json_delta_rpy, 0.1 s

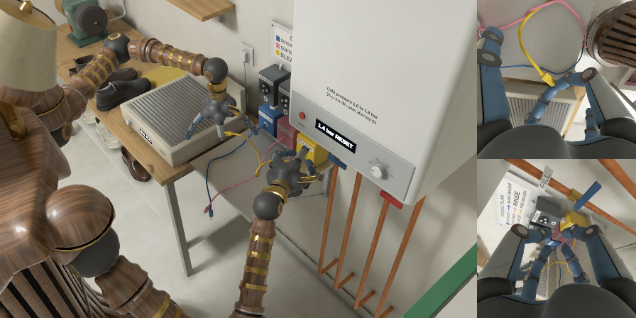R 758 -97 1113, 78 58 -24, -37 12 -92, 36, tips 0 -27 179, 27 0 179, 0 28 179, -28 0 179. L 627 218 1035, 1 0 -100, -43 -90 0, 0, tips 0 9 163, 124 0 173, 0 -10 163, -125 0 173. Base. Camera 144 -917 2115, 31 64 -70, 88 -47 -4

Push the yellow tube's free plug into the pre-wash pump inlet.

{"left": {"position": {"x": -4.8, "y": -6.9, "z": 1.9}, "rotation": {"roll": -0.1, "pitch": 0.2, "yaw": 6.2}, "middle": {"middle_x": 0.0, "middle_y": 0.5, "middle_z": -1.0}, "ring": {"ring_x": 0.9, "ring_y": 0.0, "ring_z": 0.4}}}
